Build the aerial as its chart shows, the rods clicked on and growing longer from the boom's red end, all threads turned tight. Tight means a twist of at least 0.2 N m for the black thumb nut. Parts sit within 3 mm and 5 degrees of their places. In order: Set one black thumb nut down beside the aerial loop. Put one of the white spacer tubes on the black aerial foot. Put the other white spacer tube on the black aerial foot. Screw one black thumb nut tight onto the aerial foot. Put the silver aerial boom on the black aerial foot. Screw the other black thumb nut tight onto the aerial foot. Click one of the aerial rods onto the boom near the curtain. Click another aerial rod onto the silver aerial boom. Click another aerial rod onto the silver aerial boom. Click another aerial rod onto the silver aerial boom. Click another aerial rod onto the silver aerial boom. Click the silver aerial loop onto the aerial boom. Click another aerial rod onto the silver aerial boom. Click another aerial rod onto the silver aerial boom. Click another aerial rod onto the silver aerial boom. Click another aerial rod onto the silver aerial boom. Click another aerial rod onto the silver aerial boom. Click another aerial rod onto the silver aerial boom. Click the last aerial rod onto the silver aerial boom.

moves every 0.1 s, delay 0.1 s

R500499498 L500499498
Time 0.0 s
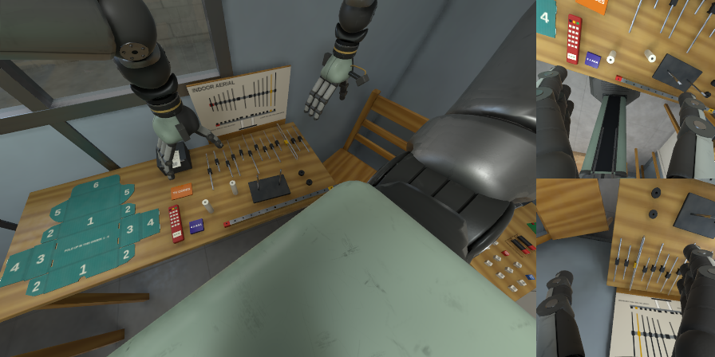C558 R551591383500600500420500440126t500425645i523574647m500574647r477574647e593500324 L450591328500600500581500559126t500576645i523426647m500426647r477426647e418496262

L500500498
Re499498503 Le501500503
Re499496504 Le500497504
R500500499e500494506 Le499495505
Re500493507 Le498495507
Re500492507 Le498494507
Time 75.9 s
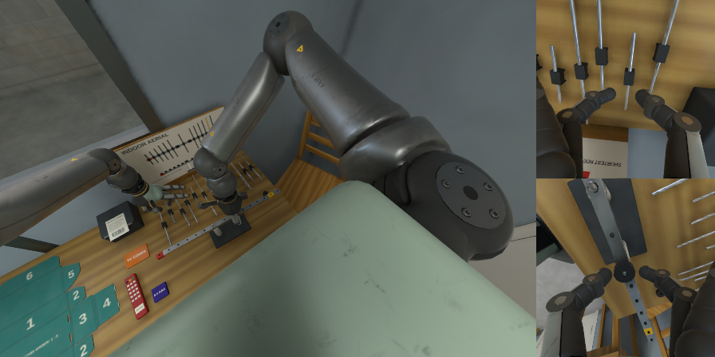C558 R470656314498600507467493594032t500474645i523601631m500524647r477603629e511536349 L392670327504600504420506440023t500521645i523400632m500481646r477398629e387564258

hold
hold
R501499499t500504500i500502498m500496500
R501498499500502501500t500505500m500494500
R500498499500506501500t500505500
R500499499500512500500t500504499i500501499m500495498r500499501
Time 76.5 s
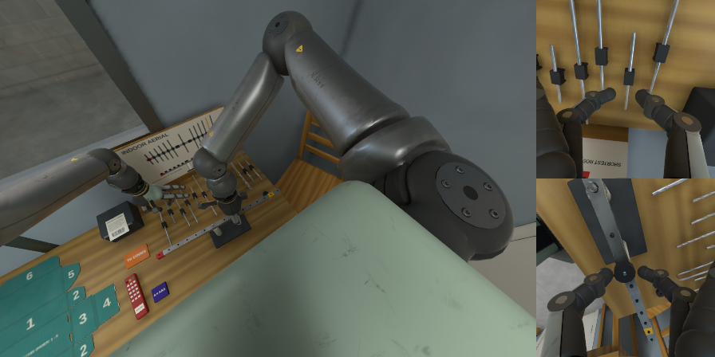C557 R470656314498600507469493595027t500477645i523601631m500521647r477603629e511536350 L392670327504600504420506440023t500521645i523400632m500481646r477398629e387564259

R500499499500523500500t500505498i500498501m500494497r500494505
R500499499500535500500t500506498i500496503m500493498
R500499499500544500500i500496503r500494505
R501499499500549500500r500494505
R501499499500552500500i500501499r500494505e502508502
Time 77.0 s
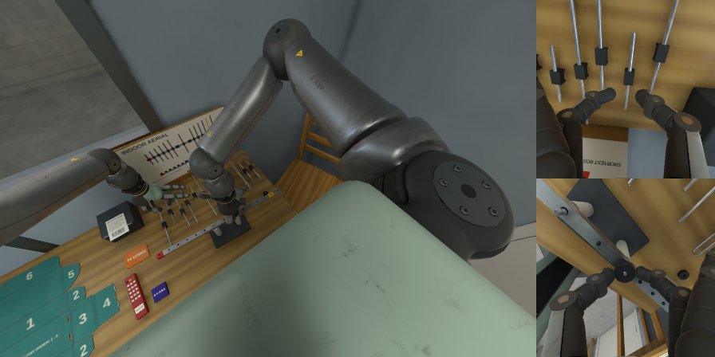C558 R470656314501600507519493598022t500479645i523593637m500519646r477597634e511540350 L392670327504600504420506440023t500521645i523400632m500481646r477398629e387564258

R500499500500553500500i500502499
R501499500500553500500r500499501
R501499500500552500500
R501499499500552500500
R501499499500553500500
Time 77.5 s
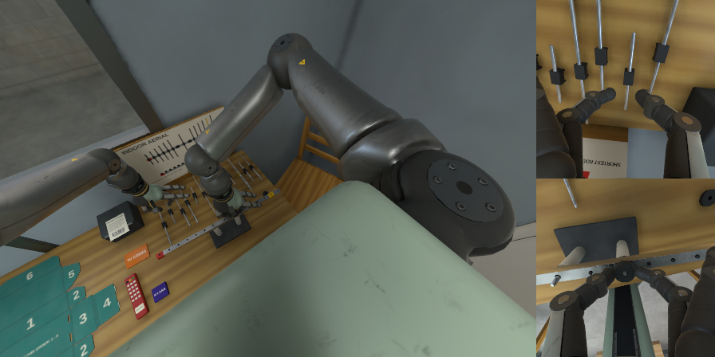C557 R470656314506600503592493539022t500479645i523593637m500519647r477592638e514546351 L392670327505600504420506440023t500521645i523400632m500481646r477398629e388564259

R501499500500553500500e509509504
R501499500500552500500
R501499499500552500500
R501499499500553500500
R501499500500553500500
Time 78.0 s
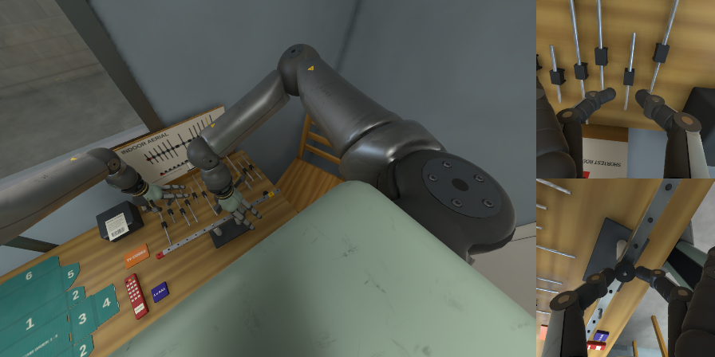C557 R470655314506600497584493446022t500479645i523594637m500519647r477593638e520551353 L392669327505600504420506440023t500521645i523400632m500481646r477398629e387563258

R501499500500553500500e513509503
R501499499500552500500
R501499499500552500500
R501500499500552500500e512509502
R501499499500553500500
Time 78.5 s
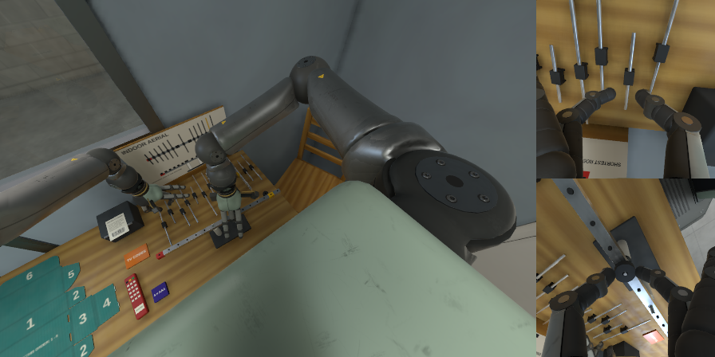C558 R470656314499600493492493401022t500479645i523594637m500519647r477593638e528558355 L392670327504600504420506440023t500521645i523400632m500481646r477398629e387564258

R501499499500552500500e508506501
R501499499500552500500e504496502
R501499499500553500500
R501499499500553500500e501503500
R501499499500553500500e497498500
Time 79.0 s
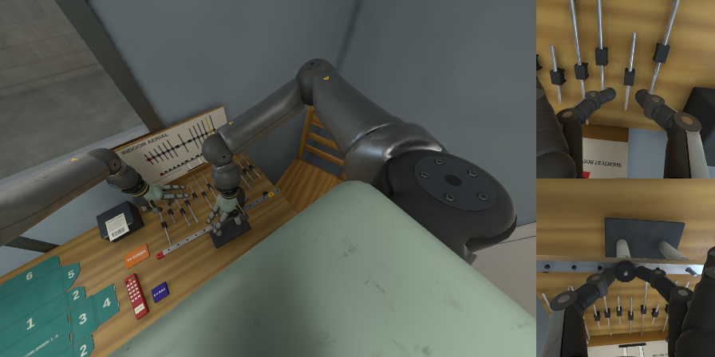C558 R470656314494600496418493443022t500479645i523594637m500519647r477593638e530559355 L392670327504600504420506440023t500521645i523400632m500481646r477398629e387564258

R500499499500552500500e493493500
R500499499500552500500
R501500499500549500500
R501500499500531500500e496503499
R500499500500512500500
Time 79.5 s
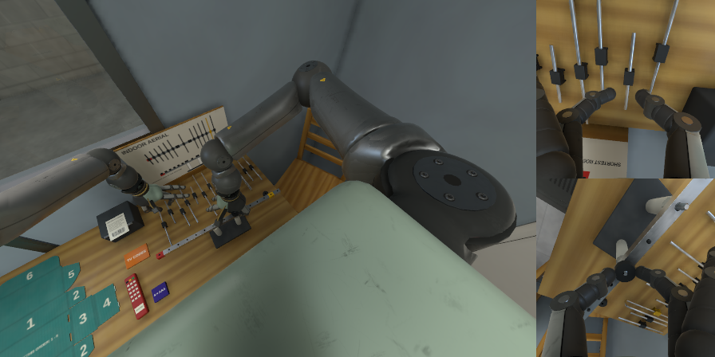C557 R470656314493600503409493540022t500479645i523594637m500519647r477593638e527559355 L392670327504600504420506440023t500521645i523400632m500481646r477398629e387564259

hold
hold
R501499499500498500500t500503499i500499500m500495498
R501499499500495500500t500501500i500499500m500498500
R501499500500486500500t500499500i500501500m500501500
